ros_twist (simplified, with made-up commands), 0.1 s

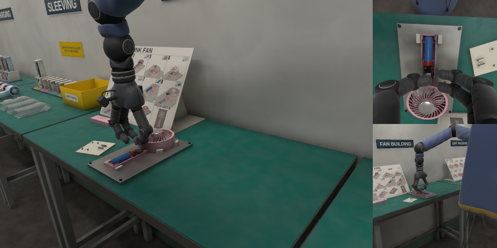R 675 -91 46, 1 0 -100, 20 98 1, 11, tips 0 -18 159, 15 15 160, -15 17 161. Base. Camera 148 -634 376, 77 52 -36, 54 -84 -7

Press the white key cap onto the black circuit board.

twist: {linear: {x: 0.000, y: -0.007, z: -0.018}, angular: {x: 0.00, y: 0.00, z: 0.00}}
gripper: {position: 0.012}
thumb: {thumb_x: 0.000, thumb_y: 0.000, thumb_z: 0.000}
index: {index_x: 0.000, index_y: 0.000, index_z: 0.000}
middle: {middle_x: 0.000, middle_y: 0.000, middle_z: 0.000}
cmd_vel: {linear: {x: 0.000, y: 0.000}, angular: {z: 0.00}}
